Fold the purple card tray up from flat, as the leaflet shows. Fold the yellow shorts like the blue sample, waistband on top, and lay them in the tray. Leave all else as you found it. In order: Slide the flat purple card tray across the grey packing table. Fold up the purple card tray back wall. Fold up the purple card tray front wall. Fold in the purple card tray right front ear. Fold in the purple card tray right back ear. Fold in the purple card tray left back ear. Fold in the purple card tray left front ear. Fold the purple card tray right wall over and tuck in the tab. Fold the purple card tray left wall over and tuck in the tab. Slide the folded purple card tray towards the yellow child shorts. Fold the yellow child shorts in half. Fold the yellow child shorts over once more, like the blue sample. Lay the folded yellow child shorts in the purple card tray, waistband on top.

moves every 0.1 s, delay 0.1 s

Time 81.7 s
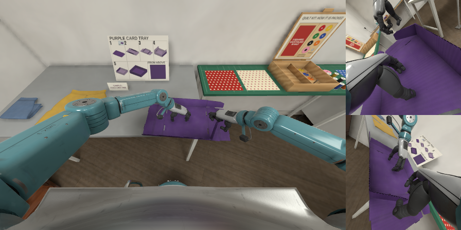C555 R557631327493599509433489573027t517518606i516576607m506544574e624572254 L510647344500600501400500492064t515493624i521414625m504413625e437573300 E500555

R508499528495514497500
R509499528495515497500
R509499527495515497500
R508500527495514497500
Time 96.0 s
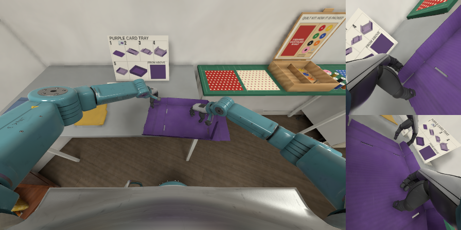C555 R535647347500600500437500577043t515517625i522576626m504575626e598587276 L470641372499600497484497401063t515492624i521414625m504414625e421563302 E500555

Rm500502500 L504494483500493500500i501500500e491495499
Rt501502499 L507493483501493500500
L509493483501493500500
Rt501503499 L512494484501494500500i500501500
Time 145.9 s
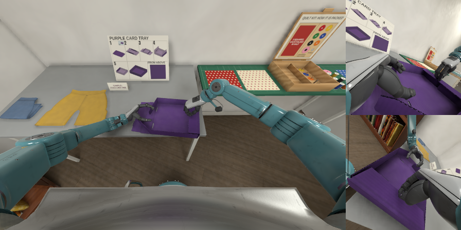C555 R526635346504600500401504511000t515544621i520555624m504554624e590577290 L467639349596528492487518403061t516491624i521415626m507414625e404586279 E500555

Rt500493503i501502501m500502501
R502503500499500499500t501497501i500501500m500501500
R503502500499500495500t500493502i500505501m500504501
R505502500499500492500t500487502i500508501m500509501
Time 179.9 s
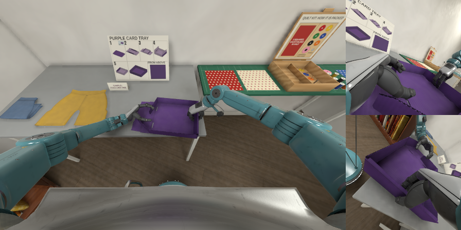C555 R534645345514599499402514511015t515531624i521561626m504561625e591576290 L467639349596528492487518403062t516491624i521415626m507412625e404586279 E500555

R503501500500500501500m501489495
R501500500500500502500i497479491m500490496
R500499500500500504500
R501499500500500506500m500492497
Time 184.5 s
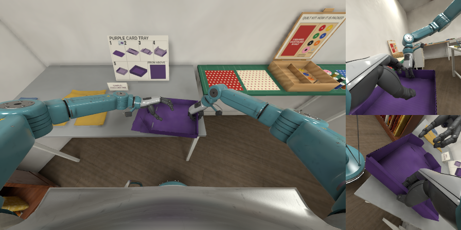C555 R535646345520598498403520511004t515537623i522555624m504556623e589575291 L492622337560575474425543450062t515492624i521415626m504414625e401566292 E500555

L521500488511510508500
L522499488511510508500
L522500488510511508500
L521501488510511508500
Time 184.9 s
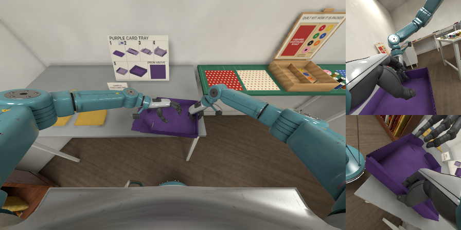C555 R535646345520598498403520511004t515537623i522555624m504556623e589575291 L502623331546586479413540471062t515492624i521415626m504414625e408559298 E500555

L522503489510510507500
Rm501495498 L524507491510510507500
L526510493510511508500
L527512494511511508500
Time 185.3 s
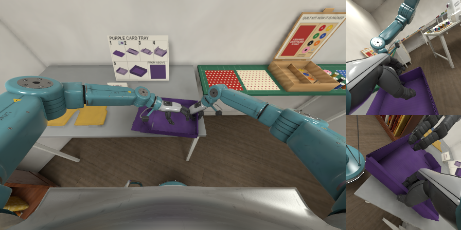C555 R535646345520598498403520511004t515537623i522555624m504556623e589575291 L510625327535592485407534488062t516492624i521415626m504414625e415556302 E500555

L526513494510510508500
L525512494510509507500
L522512495509508506500
L514512497506505504500
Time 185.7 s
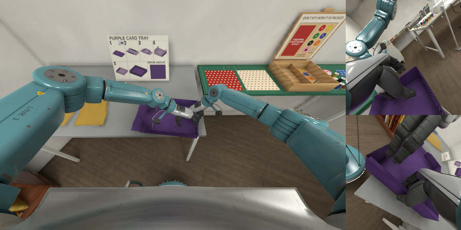C555 R535646345520598498403520511004t515537623i522556624m504556623e589575291 L521631325523597496403523508062t515492624i521415626m504414625e432552306 E500555

L506512498502503502500
L502508499
hold
hold
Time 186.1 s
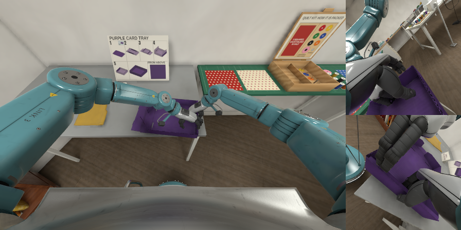C555 R535646345520598498403520511004t515537623i522556624m504556623e589575291 L523634325521598497403521511062t515492624i521415626m504414625e435554306 E500555

hold
L500502501
L500505501
L500506500
L500506500
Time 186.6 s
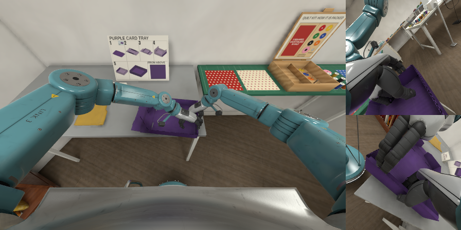C555 R535646345520598498403520511004t515537623i522556624m504556623e589575291 L523636325521598497403521511062t515492624i521415626m504414625e435555306 E500555

L500507500
L499509500i500499500m500500501
hold
L499508500500500502500m500500502
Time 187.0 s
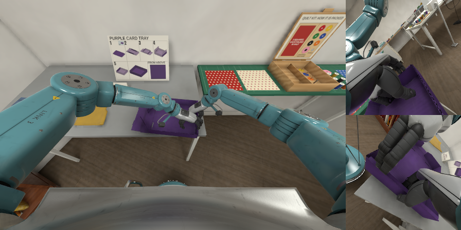C555 R535646345520598498403520511004t515537623i522556624m504556623e589576291 L523636325523597498403523511063t515492624i521414626m504414624e435557306 E500555

hold
Lm500500503
hold
Li500500499m499500503
Rt500520492i499488495m500496499
Rt500507498i499496499m500499500 L499510499
Rt500499500i500501500m500501500 Li500500501
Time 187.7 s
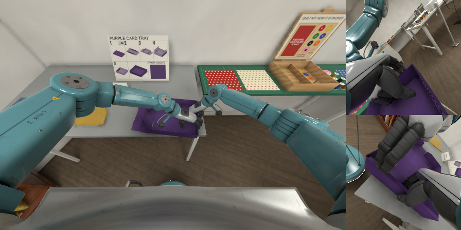C555 R535646345520598498403520511005t515536623i522556624m504557624e589576291 L523636325523597498403523511064t515492624i521414625m504412626e435557306 E500555

L499509500
L499510500
Li500501500m500503501
hold
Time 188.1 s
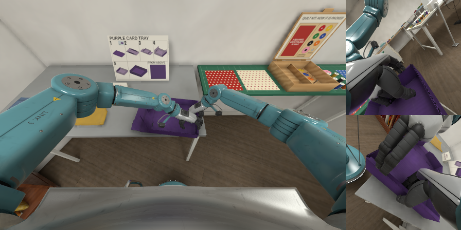C555 R535646345521598498403521511008t514534623i522557624m504558624e589576291 L523636325523597498403523511064t515492624i521414626m504412626e435558306 E500555

hold
Lm499504501
Rt502508498i499496499 L498505500t500495500i500505500m500506500
Rt503519493i499489496m500496499 L498498500t500489500i500511500m500511500
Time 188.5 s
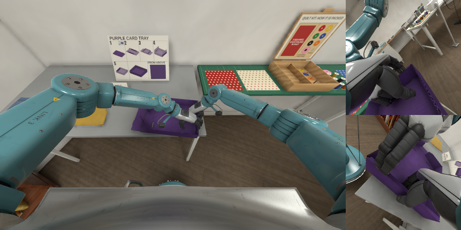C555 R535646345521598498403521511008t514535623i522557624m504558624e589576291 L523636325523597498403524511063t515492624i521414625m504413626e435558306 E500555

R501501500t504528488i498483493m500493497 L497488500t500488500i500512500m500512500
R502500499t503525489m500492497 L494476499500499501500t500489500i500512500m500499499
L485472498500498499500t500491500i500505500
R500500500t503523490i500484493 L472477496500496498500t499498500i500505500
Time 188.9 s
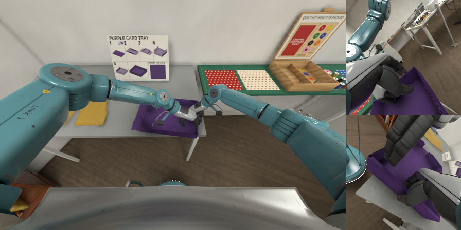C555 R535646344520598498403521511004t514537623i520556624m504557624e589576291 L521629324522598498403522510041t516479625i521427626m504419626e433551307 E500555

R499500501500499500500t503521491i500485494m501494497 L462486496500495496500t499497500i500505500
R500500500500498500500t503520492i500487495m501495498 L458493496501494494500t500498499i500503499m500502500
R500500500500496500500t502518493i500488495m500495498 L457499496501493494500t501487497i500508498m500507500
R500500500500495500500t502517493i501489495m500496498 L457501495501493494500t500498500i500501500m500505500
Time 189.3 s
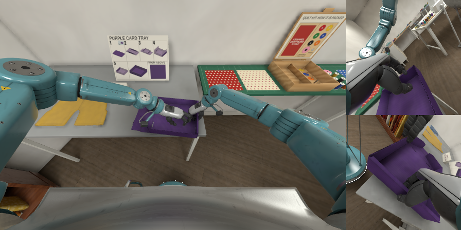C555 R535646344520598498402520509004t515537623i520557624m505557624e589576291 L505624323528596502404528503036t515475624i521432625m504415625e416547304 E500555

R500500500500494500500t502516494 L457502495500493493500m500508500
R500500500500493499500t501515495i499490496m500497499e497496504 L457502496500493493500m500511500
R500500500500493499500 L456502496501493494500m500512500
R499500500500494500500t500516494i499489496 L457502496501493494500t501493498i500504499m500501499
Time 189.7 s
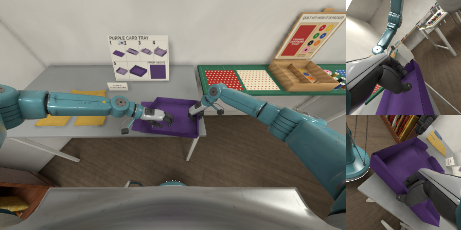C555 R535646344521598500402521499005t516537623i520557624m504556624e588574292 L485624321538592507408538492028t515473624i521433625m504428625e390554288 E500555

R500500500500495500500i500488496m500496499 L457502496501493493500t502483495i500511497m500501499
R500500500500496500500 L457502495501493493500t500502500i500499500m500503500
L457502495501493494500
Rt499515495 L457502495501493494500
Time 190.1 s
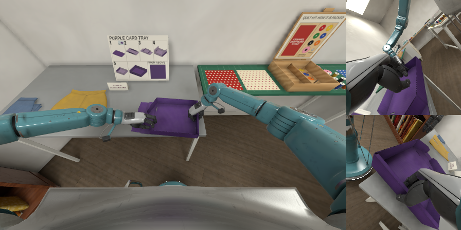C555 R535646345520598501402520493004t516537623i521557625m504556624e587574293 L469625319545589512413546484017t516466623i521437624m504430625e380559274 E500555

Rt499514495i499489496 L457505496501493493500
Rm500497498 L458510496501493493500
Rt498513496i499491497m500498499 L460514496500493493500
L461516496501493493500
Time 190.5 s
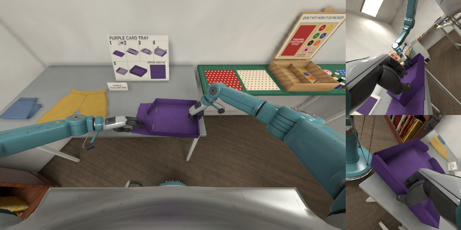C555 R535646345520598501402520493005t515536624i521557625m504556624e587574293 L449628318552583519421556475026t515474624i521433625m504432625e372562257 E500555

Rt498512496 L464518497501493494500
L471521497501495496500
Rt498511496i500492497m501498499 L480522499500497497500
Rt498510496 L489521499
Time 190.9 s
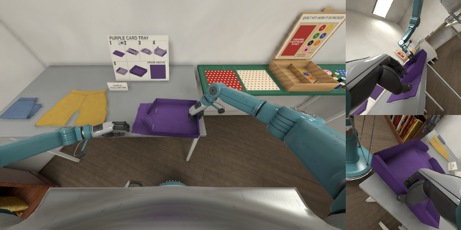C555 R535646345520598501402521493005t515536624i521557625m504556624e587574293 L438635317556579524427561470026t515474624i521433625m504432625e372565252 E500555

Ri500493497m500499499 L495516500
hold
Rt498511496i500492497
Rt498514495i499490497m500497499
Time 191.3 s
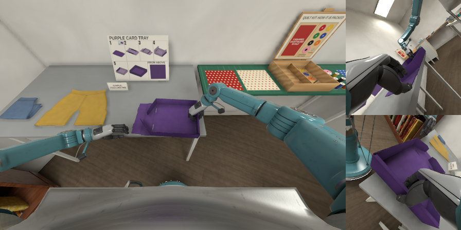C555 R535646345521598501402521493005t515536624i521557625m504556624e587574293 L435640317557579524428562469026t515474624i521433625m504432625e373569253 E500555

Rt498515495
R500500499500499500500i499489496
R500500499500498500500
R500501498500498500500t499514495i500490496
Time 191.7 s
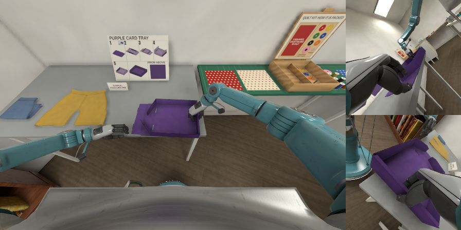C555 R535646344520598502402520492005t514536624i521557625m504556624e587574293 L435640317557579524427562469026t515474624i521433625m504432625e373568253 E500555

R500501497500497500500t498513496i500491497
R500500496500496500500t498512496i500492497m500498499
R500500496500496499500i500493497
R500501496500496499500t498511496m500499499
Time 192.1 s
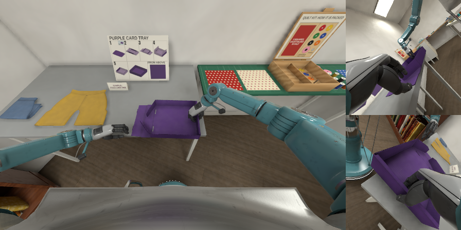C555 R535646343520598503403521488005t514536624i521557625m504556624e587575292 L435640317557579524427562469026t515474624i521433625m504432625e373568253 E500555

R500501496500496500500t498510496
R500500496500496500500
R500500497500496500500t498511496i499492497
Rt498514495i499490496m501498499
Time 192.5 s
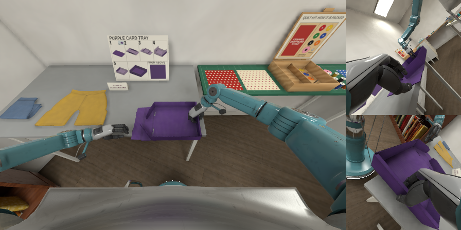C555 R535646342520598504404521483005t515536624i521557625m504556624e588575292 L435640317557579524427562469026t515474624i521433625m504432625e373568253 E500555

Rt498515494i499489496m501497499
Rt498516494
hold
hold
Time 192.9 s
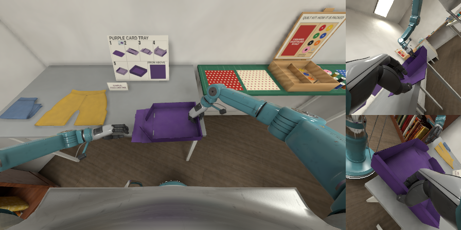C555 R535646342520598504404521482005t514536624i520557625m505556624e588575292 L435640317557579524427562469026t515474624i521433625m504432625e373568253 E500555

Rt499508497i500494498m500498499 Lt500506500i500493500m500494500
Rt501500500i500499500m500499500 Lt500508500i500492500m500492500
Rt500499500i500501500m500501500 Li500493500
Rt500499500i500502500m500502500
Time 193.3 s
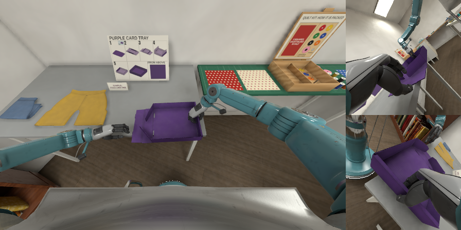C555 R535646342520598504404521482007t515535624i521557625m505556624e588575292 L435640317557579524427562469038t515480624i521426625m504426625e373568253 E500555

Rt499499500i500503500m500503500
Rt499498500i500503500m500503500
Rt500491500i500510500m500510501
Rt500485500i500518500m500515501
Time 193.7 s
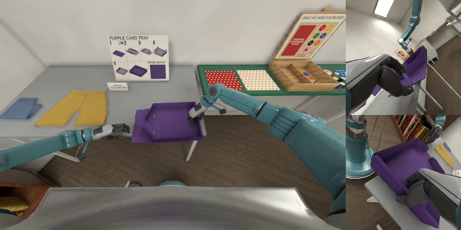C555 R535646342520598504404521482012t514533624i521560625m505559624e588575292 L435640317557579524427562469042t515482624i521425625m504425625e373568253 E500555

Rt501482500i500526500m500516501
Rt500481500i500532499m500516501
Rt500481500i501535497m500521500
Rt500481500i501538494m500529498
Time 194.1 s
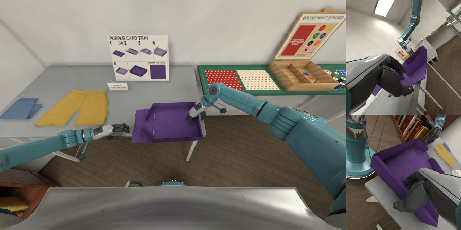C555 R535645342520598504404520482052t515512624i521581624m504578625e588574293 L435640317557579524427562469042t515482624i521425625m504425625e373569253 E500555

Ri501533494m499527498
Ri501523494m499523497
Ri500497502m499521498
Ri499483506m499516499
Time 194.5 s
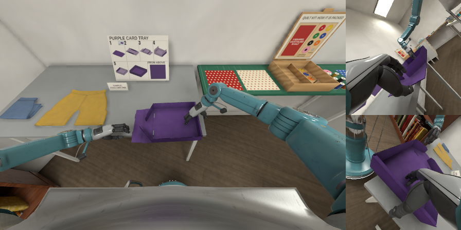C555 R535645342519598504404519482096t515496624i522617619m504600623e588574292 L435640317557579524427562469042t515482624i521425625m504425625e373569253 E500555

R500505498i499481507
R500504498m500510501
R500501499i500492502m500508501 L501502500500497500500
R501496499499501498500i500494501m500505501 L504504500500491500500
